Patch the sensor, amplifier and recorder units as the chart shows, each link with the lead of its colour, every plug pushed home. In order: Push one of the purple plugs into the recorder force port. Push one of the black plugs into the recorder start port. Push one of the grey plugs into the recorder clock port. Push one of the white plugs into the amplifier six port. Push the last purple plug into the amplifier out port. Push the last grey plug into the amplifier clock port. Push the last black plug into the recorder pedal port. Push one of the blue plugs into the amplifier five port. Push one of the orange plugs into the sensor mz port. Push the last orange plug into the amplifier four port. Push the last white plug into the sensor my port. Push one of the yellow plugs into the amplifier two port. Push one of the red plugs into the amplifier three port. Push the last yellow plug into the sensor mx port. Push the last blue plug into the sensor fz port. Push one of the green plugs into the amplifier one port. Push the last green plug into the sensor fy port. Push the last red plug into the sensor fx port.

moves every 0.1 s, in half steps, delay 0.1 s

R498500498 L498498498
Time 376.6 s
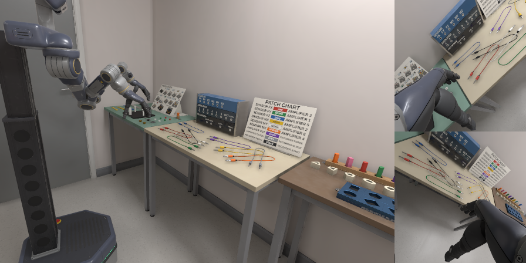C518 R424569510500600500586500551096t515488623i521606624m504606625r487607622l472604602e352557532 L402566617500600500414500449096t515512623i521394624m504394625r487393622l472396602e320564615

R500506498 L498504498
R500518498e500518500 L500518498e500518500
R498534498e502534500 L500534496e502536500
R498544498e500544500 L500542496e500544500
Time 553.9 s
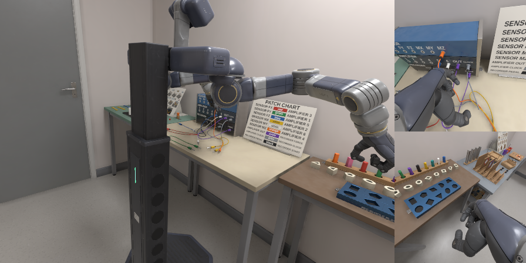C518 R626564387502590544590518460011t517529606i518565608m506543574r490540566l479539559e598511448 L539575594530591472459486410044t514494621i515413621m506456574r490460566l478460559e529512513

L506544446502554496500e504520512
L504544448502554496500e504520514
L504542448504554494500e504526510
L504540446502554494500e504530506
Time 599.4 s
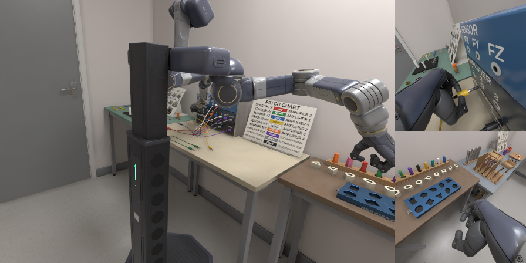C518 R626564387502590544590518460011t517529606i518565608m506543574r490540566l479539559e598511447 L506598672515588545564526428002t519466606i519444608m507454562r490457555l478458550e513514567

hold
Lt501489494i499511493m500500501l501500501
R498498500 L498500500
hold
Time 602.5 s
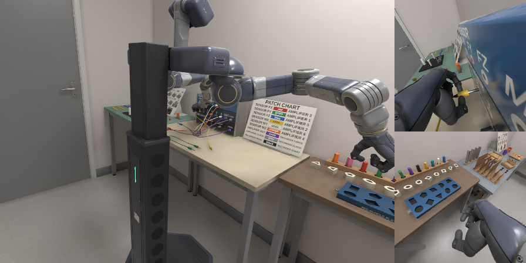C518 R626564387502590544590518460011t517529606i518565608m506543574r490540566l479539559e598511448 L508598674507589544573526437002t519467607i522444609m507454563r490457555l478458551e512518569

L504498502t503487494i500513492
L506498504t503488494i500511492
L502500506t504486492i503512492
L504500508t504484491i503514491e500520504
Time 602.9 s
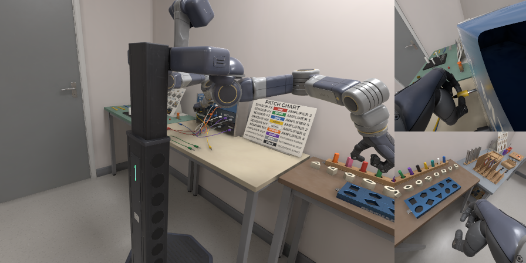C518 R626564387502590544590518461011t517529606i518565608m506543574r490540566l479539559e598511448 L509597674504590544575526439002t518467607i520444608m507454563r490457555l478458551e512520569

L504500508t504482489i503516489
Lt505480488i504517488
Lt505478486i504519486
Lt506477486i505520486
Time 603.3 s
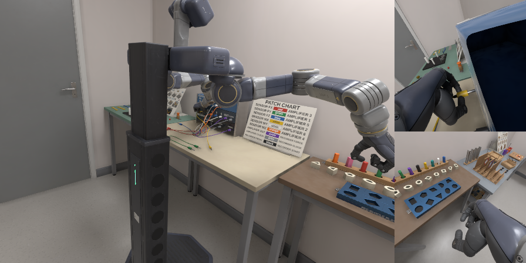C518 R626564387502590544590518461011t517529606i518565608m506543574r490540566l479539559e598511448 L510598675504590544575526439002t518466607i519444608m507454563r490457555l478458551e512521569

hold
L504498506
L506498508
L508498510
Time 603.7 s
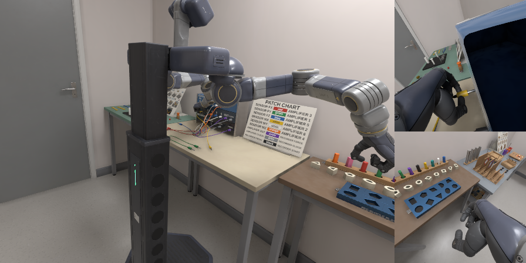C518 R626564387502590544590518460011t517529606i518565608m506543574r490540566l479539559e598511448 L510597675505590544575526439002t518466607i519444608m507454563r490457555l478458551e512522569

L508498512500498500500e496518506
Re500500502 L508498512e498522504
L512498512e494520506
L514498514e492518508
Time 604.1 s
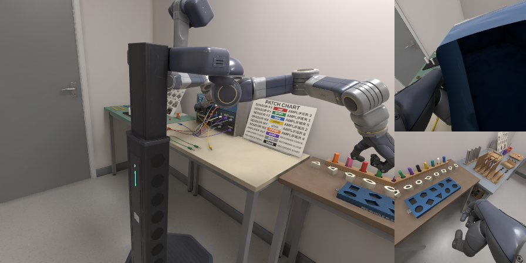C518 R626564387502590544590518461011t517529606i518565608m506543574r490540566l479539559e598511448 L511597676504590544575526439002t517466607i519444608m507454563r490457555l478458551e511525570

L518498518e490522508
L522498520
L524498522t504478486i505521485
L516500516
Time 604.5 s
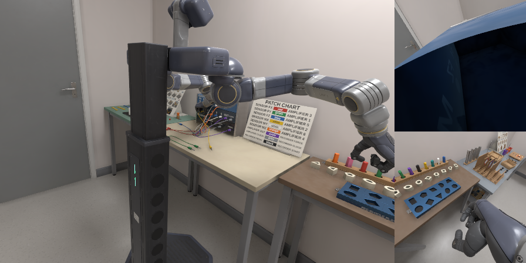C518 R626564387502590544590518461011t517529606i518565608m506543574r490540566l479539559e598511448 L513597678503590543575526440001t516466606i519444608m507454563r490457555l478458551e510528571

hold
hold
hold
hold
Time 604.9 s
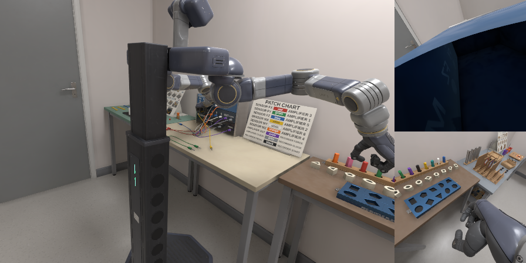C518 R626564387502590544590518461011t517529606i518565608m506543574r490540566l479539559e598511448 L514597679503590544576526440001t514465606i519444608m507454563r490457555l478458551e509529572

hold
hold
L506500504t504484491i503516490
L502498502t501495498i501505498e508500490
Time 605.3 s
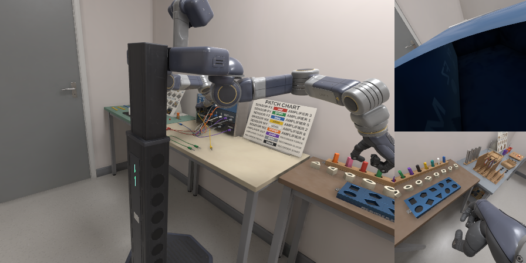C518 R626564387502590544590518460011t517529606i518565608m506543574r490540566l479539559e598511448 L514597678504590544575526440001t514465606i519444608m507454563r490457555l478458551e510529571

L500498500t500501500i500499500e510506488
L500494500t500503501i499498500
L490474492t500504500i499498499
L476450480t500505500i499496499r500500501
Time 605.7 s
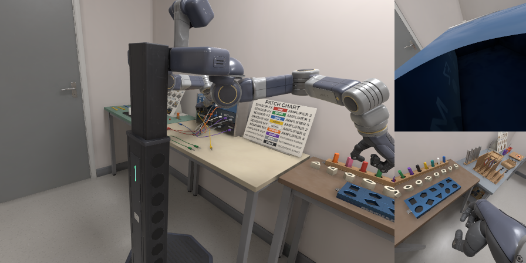C518 R626564387502590544590518460011t517529606i518565608m506543574r490540566l479539559e598511448 L513595678504590544575526439005t514468607i518441608m507454563r490457555l478458551e513526568

L454438462500490498500t502505499i499493499m500501505r500501502l500501501
L438440448498480496500t503502500m500501506r500501504l501502505
L432464444498464494500m500500506r500502507l500502504
L432492448498452494500m500500506r500501504l501502506
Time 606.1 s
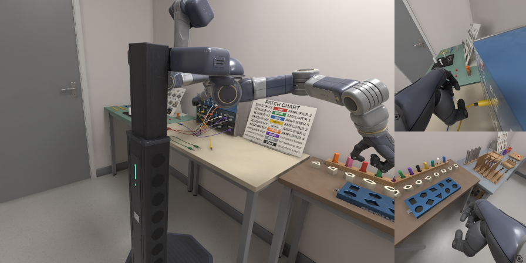C518 R626564387502590544590518460011t517529606i518565608m506543574r490540566l479539559e598511447 L501583668500590544584523451012t516472606i517435607m507455568r490458560l478460554e518513560

L434508454496446492500t501500500m500501505
L436512456498446490500t501500500m500501504r500500502l501500504
L436514456498446490500l500500502
L436514454500444492500r500500502e484502524
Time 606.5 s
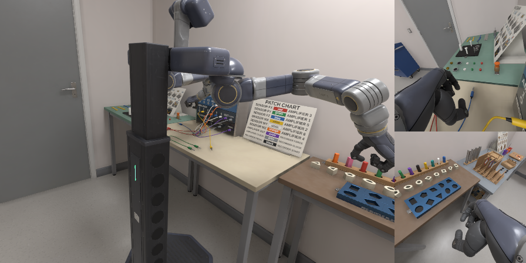C518 R626564387502590544590518460011t517529606i518565608m506543574r490540566l479539559e598511448 L487586657490591540598516489011t517472606i517434607m507456574r490459563l479461559e517513561

L438518454500444492500r500500502e482506526
L438522454502446490500e482508528
L438530456502446490500r500501501e480514528
L438536456502446492500r500501501e476518532
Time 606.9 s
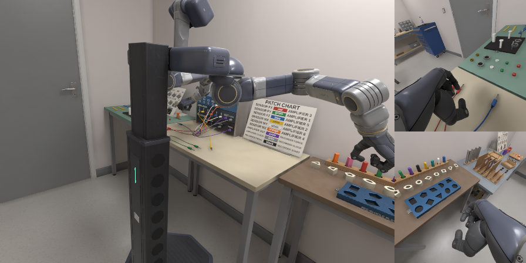C518 R626564387502590544590518460011t517529606i518565608m506543574r490540566l479539559e598511448 L473591647480591535595509531011t517472606i517434607m507456574r490459565l478461559e513514567

L438542456504448492500
L440548456506448492500
L442560460506450494500e476548530
L448568470504458496500e474556530
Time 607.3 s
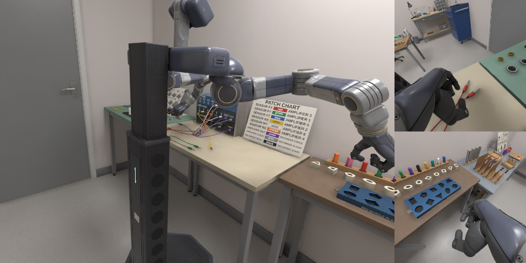C518 R626564387502590544590518460011t517529606i518565608m506543574r490540566l479539559e598511448 L462600638473591530578503562011t517472606i517434607m507456574r490460566l478461559e509517572

L464566486502476498500e472552526
L480556500502492498500
L490532502
hold
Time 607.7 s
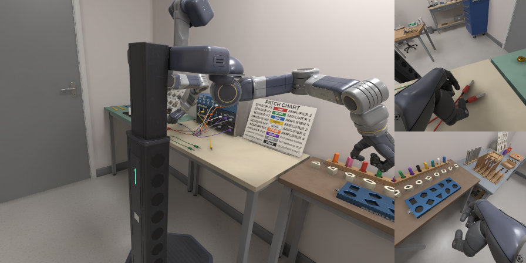C518 R626564387502590544590518460011t517529606i518565608m506543574r490540566l479539559e598511448 L455614636469591527567500574011t517472606i517434607m507456574r490460566l478461559e504529577

hold
hold
L496514506
L492532514
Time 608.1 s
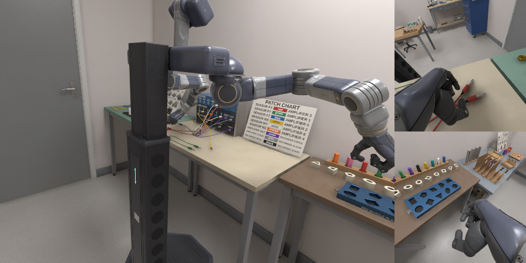C518 R626564387502590544590518460011t517529606i518565608m506543574r490540566l479539559e598511448 L455615637470591528568500574011t517472606i517434607m507456574r490460566l478461559e503530577

L486540518498498500500
L486538518
L486532514
L488522510
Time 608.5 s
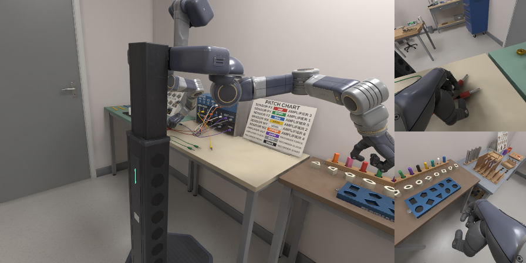C518 R626564387502590544590518460011t517529606i518565608m506543574r490540566l479539559e598511448 L453623640469591526567501574011t517472606i517434607m507456574r490460566l478461559e497537581

L498512510502504498500
L506506510502508498500
L508508510500510500500i500500501
L508508510500510500500
